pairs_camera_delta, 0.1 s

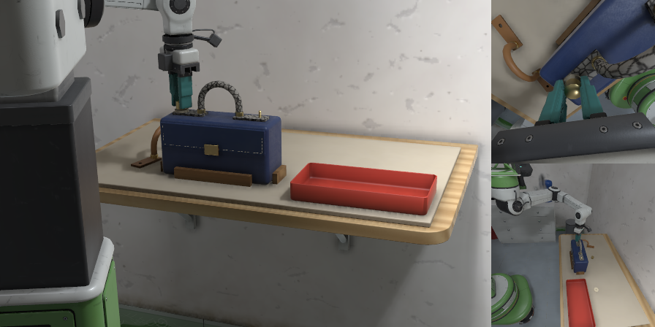R -145 -141 1733, 3 95 32, 57 25 -78, 24. Base. Camera 595, -3 -95 -32

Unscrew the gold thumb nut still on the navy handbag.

position x=+0 y=+0 z=+0 rotation rx=-0.2 ry=-5.9 rz=-2.0 grip=-24 | base forward=+0 left=+0 turn_left=+0.0
